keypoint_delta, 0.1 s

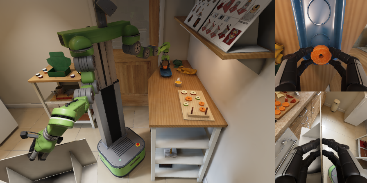R -457 538 371, -69 72 -5, -28 -20 94, 0, tips 18 -6 146, 18 7 145, -18 8 146, -18 -5 146. L 293 744 1650, 0 100 0, -99 0 11, 40, tips 19 28 146, 18 -28 146, -18 -28 146, -18 28 146. Base. Camera 1662, -3 55 83, 100 5 0

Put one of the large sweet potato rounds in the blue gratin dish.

R500499500500501500500500500t500512494i499476486m500476486r500517492 L500503494514500499486500502t500492498i500512497m500512497r500488497 B500500500
